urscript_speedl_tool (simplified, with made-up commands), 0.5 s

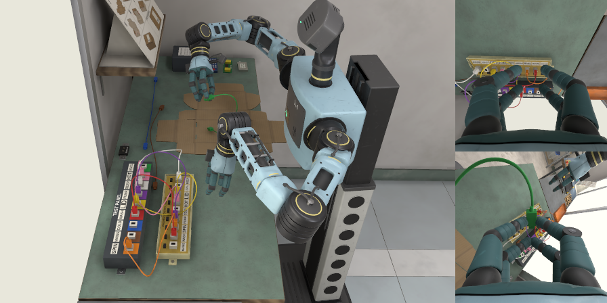R -48 873 1322, 10 60 -79, -39 -71 -59, 9, tips 19 -11 130, 19 14 131, -19 5 127, -19 -5 128. L -1 957 994, -20 98 -2, 4 -1 -100, 27, tips 19 22 131, 19 -22 131, -19 -22 131, -19 21 131. Base. Camera 1173, 2 64 77, 100 -4 0

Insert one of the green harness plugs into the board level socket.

right: speedl(in_tool([-0.046, -0.009, 0.271, -0.29, 0.50, 1.42]), a=5)
right: rq_move(255)
right: set_thumb([0.000, 0.000, 0.000])
right: set_index([0.000, 0.000, 0.000])
right: set_middle([0.000, 0.000, 0.000])
right: set_ring([0.000, 0.000, 0.000])
left: speedl(in_tool([-0.045, -0.211, -0.129, -0.03, -0.30, -0.11]), a=5)
left: rq_move(193)
left: set_thumb([0.000, 0.000, 0.000])
left: set_index([0.000, 0.000, 0.000])
left: set_middle([0.000, 0.000, 0.000])
left: set_ring([0.000, 0.000, 0.000])
set_base([0.000, 0.000, 0.000])
